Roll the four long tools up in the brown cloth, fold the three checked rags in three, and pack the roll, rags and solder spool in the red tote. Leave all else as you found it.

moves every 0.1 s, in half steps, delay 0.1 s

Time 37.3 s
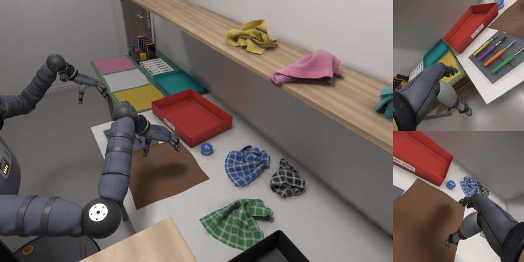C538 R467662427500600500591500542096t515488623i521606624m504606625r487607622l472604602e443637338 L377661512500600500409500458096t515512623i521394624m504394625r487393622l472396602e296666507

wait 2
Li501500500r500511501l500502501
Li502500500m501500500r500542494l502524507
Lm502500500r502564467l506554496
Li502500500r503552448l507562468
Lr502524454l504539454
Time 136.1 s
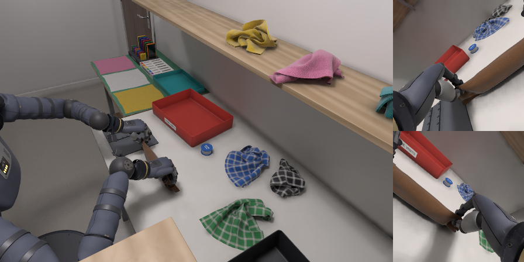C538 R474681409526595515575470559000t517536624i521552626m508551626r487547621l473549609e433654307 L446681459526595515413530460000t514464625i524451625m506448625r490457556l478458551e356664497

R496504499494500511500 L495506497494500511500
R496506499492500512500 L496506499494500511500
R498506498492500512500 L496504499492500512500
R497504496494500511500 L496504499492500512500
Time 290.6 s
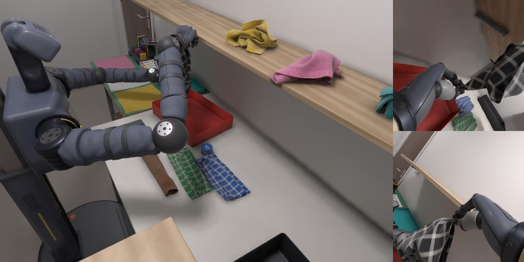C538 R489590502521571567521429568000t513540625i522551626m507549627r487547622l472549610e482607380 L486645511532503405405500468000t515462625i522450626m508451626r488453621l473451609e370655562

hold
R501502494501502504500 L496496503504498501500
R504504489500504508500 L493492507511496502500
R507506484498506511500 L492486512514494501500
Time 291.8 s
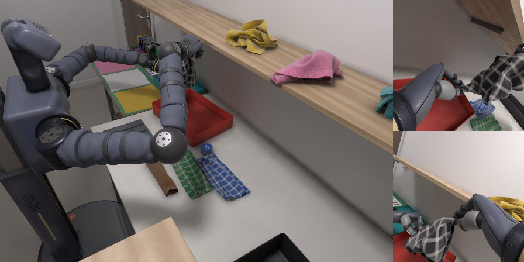C538 R493596493512576564547439564000t514540625i522551626m507549627r487547622l472549610e482610373 L481637518543535417410508457000t515462625i522450625m508451626r488453621l473451609e361624569

R506518487499512518500 L488474512525488505500e484428493
R506522489499510518500 L488474510525488503500e484444493
R504522491499510518500 L490474510525490503500e487464494
R503520493499510518500 L492474510523490504500e493470493
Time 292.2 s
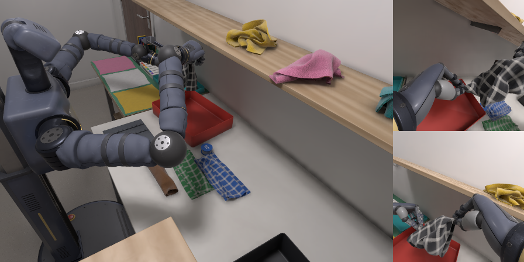C538 R494601489506578563561447559000t514540625i522551626m507549627r487547622l472549610e482611371 L478632522548551429414514452000t515462625i522450625m508451626r488453621l473451609e358609568

R501522496500510520500 L491476508525490503500
R500524498504508520500 L489474506527490501500
R500524498508504519500 L491472504526492499500
R500526498510504519500 L491472504524494500500
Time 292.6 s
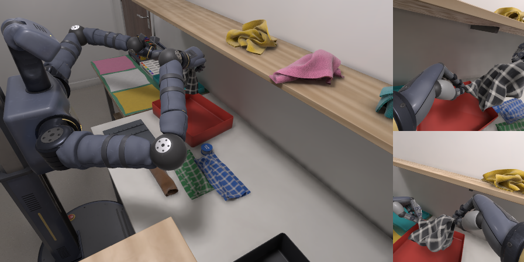C538 R494606488499577563572457554000t514540625i522551626m507549626r487547622l472549610e482613370 L476627524552565444417522448000t515462625i522450625m508451626r488453621l473451609e356604567

R500528498510504519500 L491474504526494497500
R500528500510504519500 L491474504526494497500
R498528500510504519500 L493472503526494497500
R498530500510504519500 L492474501526494497500
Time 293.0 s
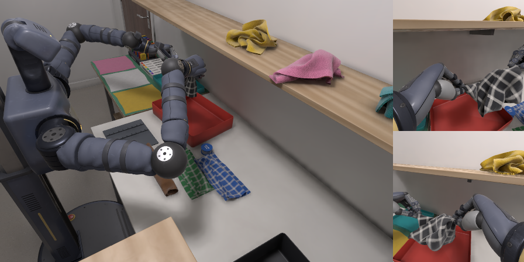C538 R494612488490572569579464549000t514540625i522551626m507549626r487547622l472549610e482618368 L474622526556573461420534450000t515462625i522450625m508451626r488453621l473451609e354600566

R498532500510504521500 L492472501526494497500
R496532503510504521500e498518490 L492472501526494499500
R494534503510504519500e499520492 L492472501526494499500
R495536505510504519500 L492472501526494497500
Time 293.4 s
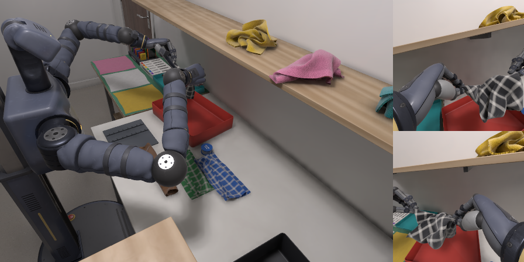C538 R493618489482564575586473544000t514540625i522551626m507549627r487547622l472549610e482623366 L473616527558578479423545454000t515462625i522450625m508451626r488453621l473451609e355596565

R495534507510504519500 L492472500526494497500e502474489
R493532507507504517500 L494472499524494498500e502472489
R493532507507502517500 L494474499522494498500
R494528509507502515500 L496480499520494498500
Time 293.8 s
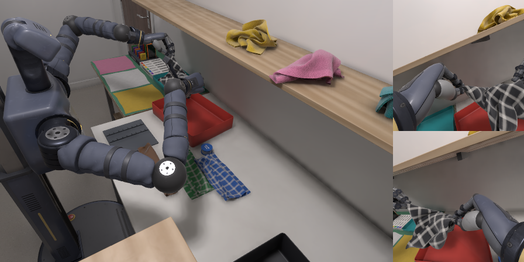C538 R492626490476556579590482540000t514541625i522551626m507549627r487547622l472549610e482629365 L471609528561579497426555460000t515462625i522451625m508451626r488453621l473451609e355591563

R496524509506502511500 L498482498516496497500
R495516507503502507500 L498488500512498498500
R496510503503502506500 L498490498508498500500
R496506501
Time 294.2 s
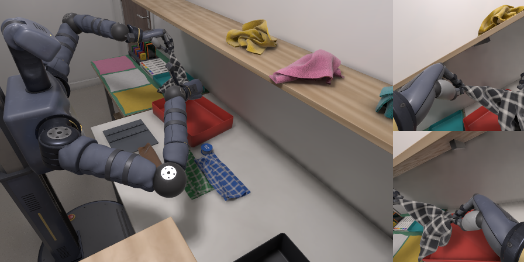C538 R491631492472550582592489538000t514541624i522551626m507549627r487547622l472549610e481634366 L471605528562578509428561465000t515462625i522451625m508451626r488453621l473451609e356588561

L500498498502500500500
hold
hold
hold
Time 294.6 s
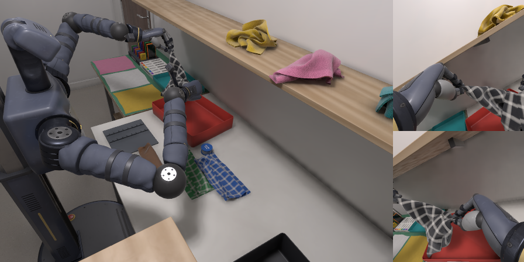C538 R490632492472549583592489537000t514541624i522551626m507549627r487547622l472549610e481635366 L471605528562578511428561466000t515462625i522451625m508451626r488453621l473451609e356588561

hold
hold
Rt506534483i497480491m498490494r500501500l500501500
Rt504518491i499493496m497501497r499509501l499507501
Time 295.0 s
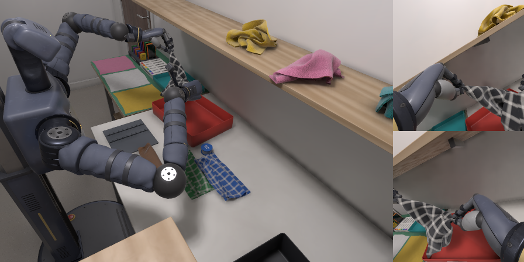C538 R490631492472549583592489537000t514541624i522551626m507549627r487547622l472549610e481635366 L471605528562578511428561466000t515462625i522451625m508451626r488453621l473451609e356588561

Rt502491499i499514500m497518500r499519501l498522501
Rt501476500i500523500m497529501r499527501l498527500
Rt501471501i499525499m499522499r500519500l501519499
Rt500479501m499514499r502509499l501509499
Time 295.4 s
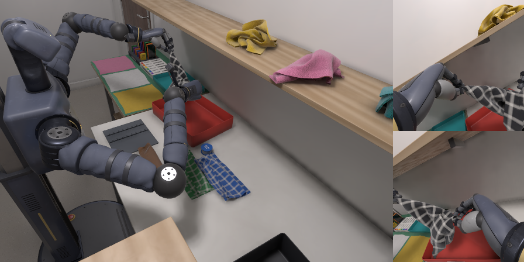C538 R490631492472549583592489537013t515535623i522562626m505564627r486564623l470567611e481635366 L471605528562578511428561466000t515462625i522451625m508451626r488453621l473451609e356588561

Rt500492500i499507499r501506499l502506499
Rt500499500r501505499
Rt500501500m500501500
Ri500499500
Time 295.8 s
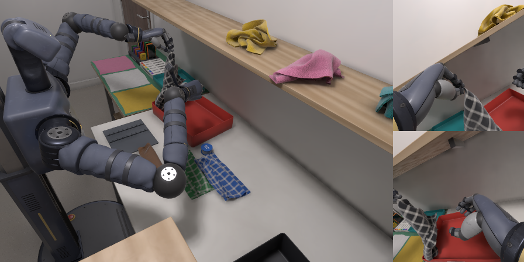C538 R490631492472549583592489537048t515515624i521578625m504578625r487577622l472579609e481635366 L471605528562578511428561466000t515462625i522451625m508451626r488453621l473451609e356588561

hold
hold
hold
hold
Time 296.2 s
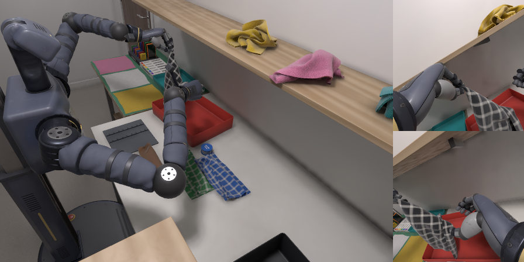C538 R490631492472549583592489537047t515516624i521578625m504578625r488578622l473580609e481635366 L471605528562578511428561466000t515462625i522451625m508451626r488453621l473451609e356588561

hold
hold
R500502500 L500496500
R502504500 L500490498500500498500
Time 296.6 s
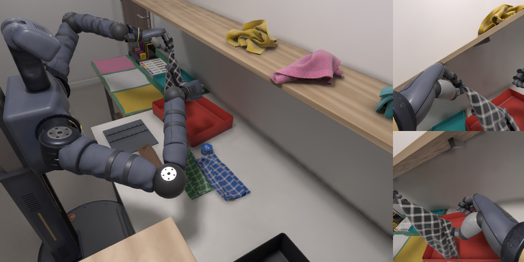C538 R490631492472549583592489537047t515516624i521577625m504578625r488578622l473580609e481635366 L471605528562578511428561466000t515462625i522451625m508451626r488453621l473451609e356588561

R502506498 L499486496
R501508496 L499482496501500496500
R501510496 L499478496
R501512496 L499476494501498496500
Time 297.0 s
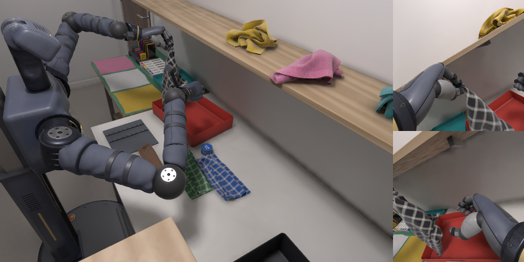C538 R490633492472549583592489537047t515516624i521577625m504578625r488578622l473580609e481636365 L471602528563577511430563466000t515462625i522451625m508451626r488453621l473451609e356587561

R501510496 L501476496501498496500
R501510496 L501478496501500496500e499488492
R502508498 L499482496501500496500
R500506498 L499486496
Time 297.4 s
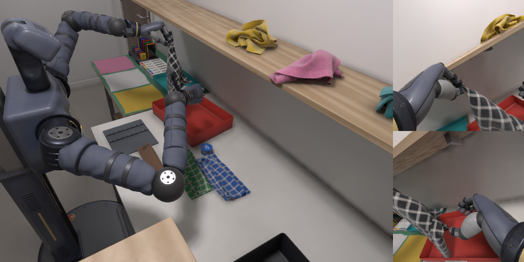C538 R491635491472549583592489537047t515516624i521577625m504578625r488578622l473580609e481637364 L471597527565575512432565466000t515462625i522451625m508451626r488453621l473451609e356585559

R500504498 L500488498502500498500
R502504498 L500492498
L500496500
L500498500
